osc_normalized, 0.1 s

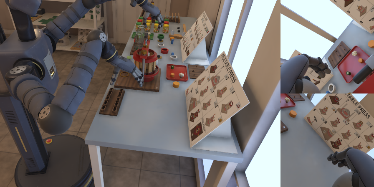R 479 -247 203, 0 0 -100, 100 0 0, 96, tips 15 -12 123, 21 106 124, 4 106 125, -13 107 122, -28 104 102. L 671 173 299, 8 23 -97, -94 35 0, 60, tips 15 -9 124, 24 -84 125, 6 -84 125, -10 -41 63, -21 -40 59. Base. Camera 406 -992 689, 15 80 -59, 99 -15 4

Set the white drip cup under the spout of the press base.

[0.000, 0.000, 0.000, 0.000, 0.000, 0.000, -1.00, 0.000, 0.000, 0.000, 0.000, 0.000, 0.000, 0.000, 0.000, 0.000, 0.000, 0.000, 0.000, 0.000, 0.000, 0.000, 0.050, 0.091, -0.123, -0.052, 0.023, -0.023, -0.25, 0.000, 0.000, 0.000, 0.000, 0.000, 0.000, 0.000, 0.000, 0.000, 0.000, -0.002, 0.009, 0.000, 0.000, 0.000, 0.000, 0.000, 0.000]
